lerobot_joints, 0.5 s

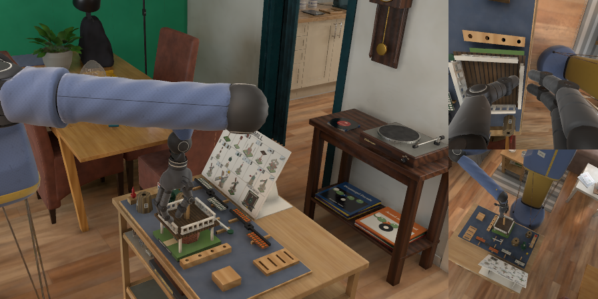R joints 91 42 -116 121 -68 -7 -11, 570 -197 178, -8 2 -100, -100 4 8, 15, tips 0 -19 176, 15 18 178, -15 18 178. Torso joints 924. Base. Camera -174 -1420 1126, 55 71 -44, 80 -60 4
{"j1.pos": 91.5, "j2.pos": 41.6, "j3.pos": -116.3, "j4.pos": 121.1, "j5.pos": -67.7, "j6.pos": -7.2, "j7.pos": -11.0, "grip.pos": 10, "thumb_x.pos": 0.0, "thumb_y.pos": -19.4, "thumb_z.pos": 176.3, "index_x.pos": 15.2, "index_y.pos": 18.5, "index_z.pos": 178.2, "middle_x.pos": -15.2, "middle_y.pos": 18.4, "middle_z.pos": 178.1, "t1.pos": 924.0, "forward.pos": 0.0, "left.pos": 0.0, "turn_left.pos": 0.0}

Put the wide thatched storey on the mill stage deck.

{"j1.pos": 94.0, "j2.pos": 42.7, "j3.pos": -115.5, "j4.pos": 121.6, "j5.pos": -67.8, "j6.pos": -4.9, "j7.pos": -10.7, "grip.pos": 44, "thumb_x.pos": 0.0, "thumb_y.pos": -49.3, "thumb_z.pos": 176.4, "index_x.pos": 15.2, "index_y.pos": 47.6, "index_z.pos": 178.3, "middle_x.pos": -15.2, "middle_y.pos": 47.5, "middle_z.pos": 178.1, "t1.pos": 923.2, "forward.pos": 0.0, "left.pos": 0.0, "turn_left.pos": 0.0}
